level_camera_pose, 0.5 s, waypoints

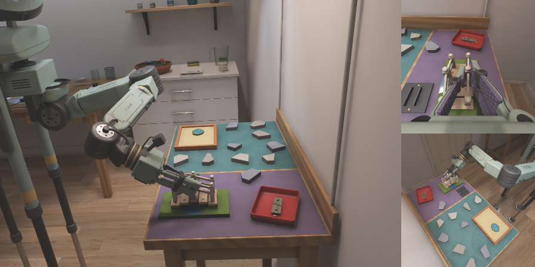R -54 440 694, 84 55 -3, -4 0 -100, 10. Base. Camera 517, -3 40 92, 100 7 0
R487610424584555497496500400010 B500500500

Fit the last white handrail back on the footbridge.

R487611423584555497496500400024
